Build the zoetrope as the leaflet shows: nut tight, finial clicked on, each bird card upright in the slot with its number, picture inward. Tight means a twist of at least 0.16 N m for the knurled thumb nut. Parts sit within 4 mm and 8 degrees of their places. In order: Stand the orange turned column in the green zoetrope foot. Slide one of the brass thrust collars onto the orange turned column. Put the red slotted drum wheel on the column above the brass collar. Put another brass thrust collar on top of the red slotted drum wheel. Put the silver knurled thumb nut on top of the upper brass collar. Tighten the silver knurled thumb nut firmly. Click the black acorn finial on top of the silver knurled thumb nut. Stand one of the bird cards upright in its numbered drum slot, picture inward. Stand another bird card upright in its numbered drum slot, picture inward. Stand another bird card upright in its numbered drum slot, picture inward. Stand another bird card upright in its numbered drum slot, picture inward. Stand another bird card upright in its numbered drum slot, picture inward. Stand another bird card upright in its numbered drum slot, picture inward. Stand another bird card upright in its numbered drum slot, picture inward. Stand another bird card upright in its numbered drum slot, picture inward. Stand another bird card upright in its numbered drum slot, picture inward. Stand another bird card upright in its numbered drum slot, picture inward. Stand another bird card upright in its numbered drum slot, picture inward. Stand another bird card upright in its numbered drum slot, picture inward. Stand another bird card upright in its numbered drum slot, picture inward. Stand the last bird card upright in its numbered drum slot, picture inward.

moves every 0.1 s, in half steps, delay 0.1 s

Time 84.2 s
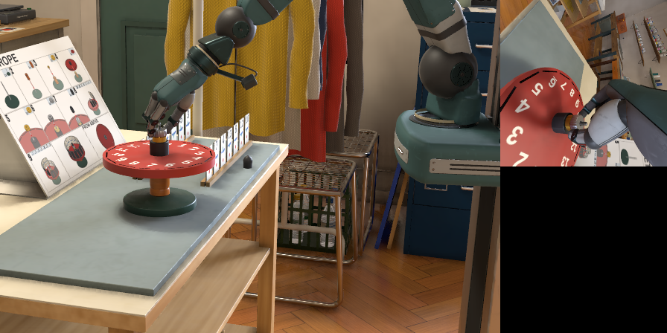C516 R457595632465588532433500426012t515528624i516565625m506543573e561494659

Rm501500497
Rt502518494i502482494m500500497
Rt502518495m500500497
Rm500500497
Rm500500497
R500498500499502498500
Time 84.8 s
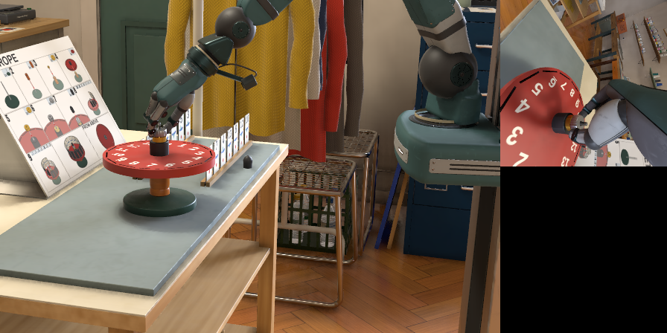C516 R457595632465588532433500426011t515528624i516564625m506544568e561494659

R500498500494508494500m500500497
R498498501490516489500
R497498503486522486500
R497498503484524485500m500501498
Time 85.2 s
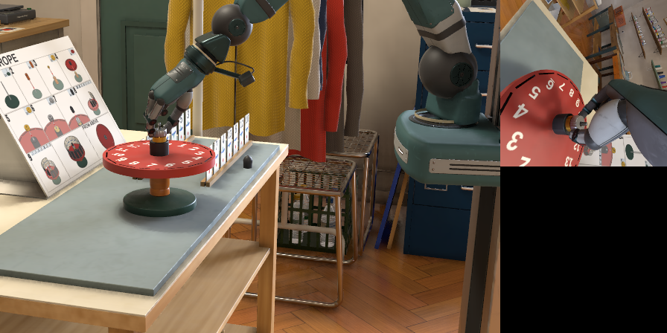C516 R457595632472592529428500431011t514528624i516563625m506544565e560494659

R497498503484524486500
R497498503483526487500
R496498506483526489500t507519494i503484494m500501499
R496498506483528489500
